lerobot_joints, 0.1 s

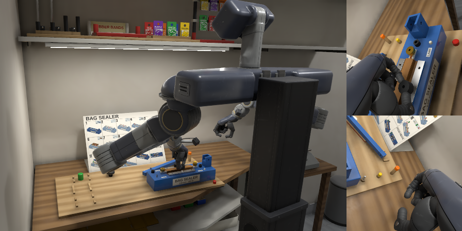R joints 80 73 -88 97 84 -57 -18, 485 -317 179, 1 0 -100, 85 53 1, 10, tips 17 30 107, 18 65 108, 7 44 74, -10 40 66, -22 39 60. L joints 34 54 -96 104 40 -59 23, 421 -21 97, 0 0 -100, -64 77 0, 10, tips 17 -30 106, 18 -63 108, 6 -45 62, -10 -43 56, -22 -42 50. Torso joints 648. Base. Camera -609 642 657, 83 -49 -25, -50 -86 3
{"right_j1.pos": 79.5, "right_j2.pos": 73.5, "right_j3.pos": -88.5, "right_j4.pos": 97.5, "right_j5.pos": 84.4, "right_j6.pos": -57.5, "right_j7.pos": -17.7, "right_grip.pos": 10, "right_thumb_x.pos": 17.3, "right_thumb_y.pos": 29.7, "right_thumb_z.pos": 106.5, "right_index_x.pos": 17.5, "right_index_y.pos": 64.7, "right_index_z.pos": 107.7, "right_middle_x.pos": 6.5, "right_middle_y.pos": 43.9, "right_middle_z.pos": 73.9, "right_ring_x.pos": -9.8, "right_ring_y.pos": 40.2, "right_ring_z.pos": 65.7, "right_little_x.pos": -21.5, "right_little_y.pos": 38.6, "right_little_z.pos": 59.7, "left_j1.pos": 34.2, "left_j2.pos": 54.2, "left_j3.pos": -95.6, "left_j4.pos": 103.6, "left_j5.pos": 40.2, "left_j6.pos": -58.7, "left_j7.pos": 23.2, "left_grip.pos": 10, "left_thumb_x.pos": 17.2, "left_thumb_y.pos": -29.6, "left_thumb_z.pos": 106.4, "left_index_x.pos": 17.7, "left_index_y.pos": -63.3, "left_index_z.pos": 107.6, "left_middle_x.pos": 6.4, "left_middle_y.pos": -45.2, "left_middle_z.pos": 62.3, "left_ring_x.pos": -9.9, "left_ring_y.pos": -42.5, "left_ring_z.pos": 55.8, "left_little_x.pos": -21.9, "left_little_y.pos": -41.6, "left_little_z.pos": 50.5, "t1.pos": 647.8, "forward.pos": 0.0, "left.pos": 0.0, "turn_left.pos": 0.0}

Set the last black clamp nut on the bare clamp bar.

{"right_j1.pos": 79.5, "right_j2.pos": 73.5, "right_j3.pos": -88.5, "right_j4.pos": 97.5, "right_j5.pos": 84.4, "right_j6.pos": -57.5, "right_j7.pos": -17.7, "right_grip.pos": 10, "right_thumb_x.pos": 17.2, "right_thumb_y.pos": 29.1, "right_thumb_z.pos": 106.5, "right_index_x.pos": 17.1, "right_index_y.pos": 64.5, "right_index_z.pos": 107.5, "right_middle_x.pos": 6.5, "right_middle_y.pos": 43.9, "right_middle_z.pos": 74.1, "right_ring_x.pos": -9.9, "right_ring_y.pos": 40.2, "right_ring_z.pos": 65.5, "right_little_x.pos": -21.3, "right_little_y.pos": 38.6, "right_little_z.pos": 59.7, "left_j1.pos": 34.3, "left_j2.pos": 54.1, "left_j3.pos": -95.7, "left_j4.pos": 103.5, "left_j5.pos": 40.1, "left_j6.pos": -58.6, "left_j7.pos": 23.1, "left_grip.pos": 0, "left_thumb_x.pos": 17.5, "left_thumb_y.pos": -35.7, "left_thumb_z.pos": 103.7, "left_index_x.pos": 18.8, "left_index_y.pos": -55.2, "left_index_z.pos": 104.0, "left_middle_x.pos": 6.4, "left_middle_y.pos": -44.8, "left_middle_z.pos": 62.5, "left_ring_x.pos": -10.0, "left_ring_y.pos": -42.7, "left_ring_z.pos": 55.6, "left_little_x.pos": -21.4, "left_little_y.pos": -41.2, "left_little_z.pos": 50.7, "t1.pos": 647.7, "forward.pos": 0.1, "left.pos": 0.0, "turn_left.pos": 0.0}
